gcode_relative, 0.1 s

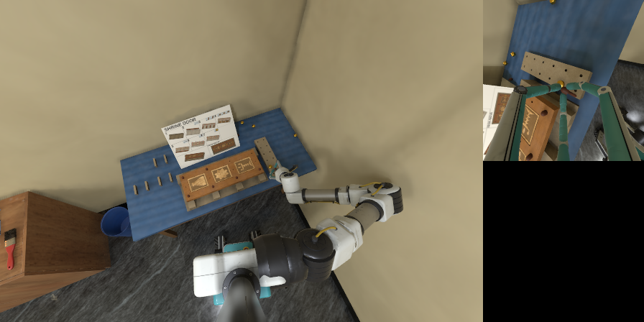R 497 -282 91, 58 0 -81, -81 -1 -58, 14, tips 0 -12 199, 12 7 199, -12 7 199. Base. Camera 34 -19 1234, 43 -5 -90, -13 -99 0

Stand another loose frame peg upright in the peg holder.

G91 G1 X0.0 Y-0.1 Z-3.4 A0.1 B-6.2 C0.0 S11.9
